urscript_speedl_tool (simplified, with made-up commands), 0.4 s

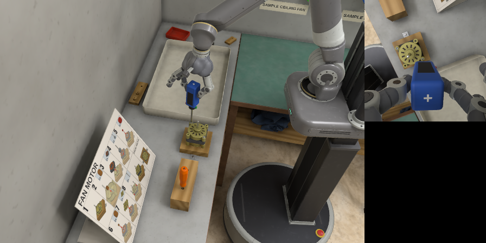R 76 971 1050, -8 100 -3, -81 -5 58, 35, tips 0 -29 175, 30 95 176, 0 29 178, -30 94 177. Camera 1255, 2 74 67, 100 -3 0

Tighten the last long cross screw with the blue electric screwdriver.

speedl(in_tool([0.000, 0.001, -0.021, 0.01, 0.01, -0.16]), a=5)
rq_move(222)
set_thumb([0.000, 0.000, 0.000])
set_index([0.000, 0.000, 0.000])
set_middle([0.000, 0.000, 0.000])
set_ring([0.000, 0.000, 0.000])
